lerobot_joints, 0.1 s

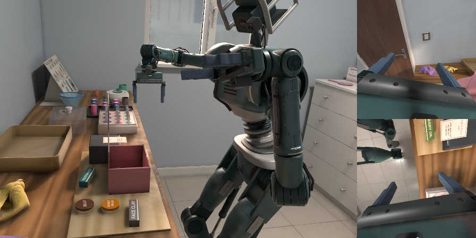R joints 80 70 -72 124 -82 92 -40, 363 -256 212, -1 16 -99, 100 6 0, 110. L joints 16 43 50 141 -124 87 -11, 381 435 460, 99 9 -7, 6 -93 -38, 110. Torso joints 410. Base. Camera 565 1004 545, -25 -92 -31, -97 24 7
{"right_j1.pos": 79.8, "right_j2.pos": 70.2, "right_j3.pos": -71.8, "right_j4.pos": 123.9, "right_j5.pos": -82.2, "right_j6.pos": 92.0, "right_j7.pos": -39.9, "right_grip.pos": 100, "left_j1.pos": 16.3, "left_j2.pos": 42.8, "left_j3.pos": 50.0, "left_j4.pos": 141.0, "left_j5.pos": -124.3, "left_j6.pos": 87.1, "left_j7.pos": -11.4, "left_grip.pos": 100, "t1.pos": 409.9, "forward.pos": 0.0, "left.pos": 0.0, "turn_left.pos": 0.0}

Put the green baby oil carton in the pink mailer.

{"right_j1.pos": 79.8, "right_j2.pos": 70.4, "right_j3.pos": -71.8, "right_j4.pos": 123.9, "right_j5.pos": -82.2, "right_j6.pos": 91.9, "right_j7.pos": -40.0, "right_grip.pos": 100, "left_j1.pos": 16.4, "left_j2.pos": 42.9, "left_j3.pos": 50.0, "left_j4.pos": 141.1, "left_j5.pos": -124.3, "left_j6.pos": 87.1, "left_j7.pos": -11.3, "left_grip.pos": 100, "t1.pos": 409.9, "forward.pos": 12.8, "left.pos": 25.2, "turn_left.pos": 0.1}
